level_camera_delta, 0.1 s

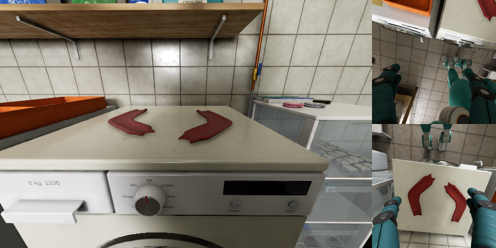R -9 -157 249, 0 100 0, -99 0 -17, 126, tips 0 -75 146, 12 74 147, -12 74 147. L -359 -162 38, 0 100 0, 98 0 17, 126, tips 0 75 145, 12 -74 147, -12 -74 147. Base. Head -10 18. Camera 121, 0 31 95, 100 0 0

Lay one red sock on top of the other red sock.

R500501503500500500500 L500501502500500500500 B534508446
